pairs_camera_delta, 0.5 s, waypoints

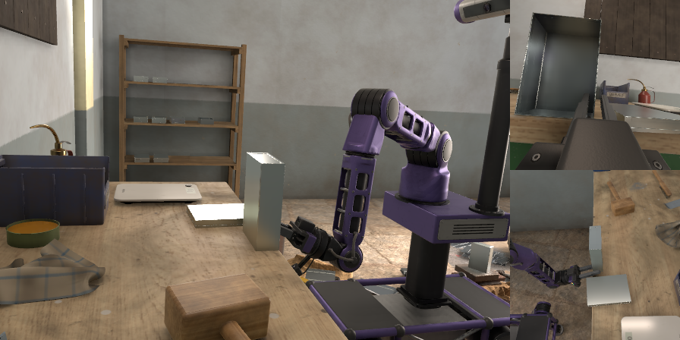R -2 103 976, -87 -40 -30, -24 -20 95, 22. Camera 317, 6 -98 -19

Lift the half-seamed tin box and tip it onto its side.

position x=+42 y=-23 z=+5 rotation rx=+1.5 ry=+1.8 rz=-6.7
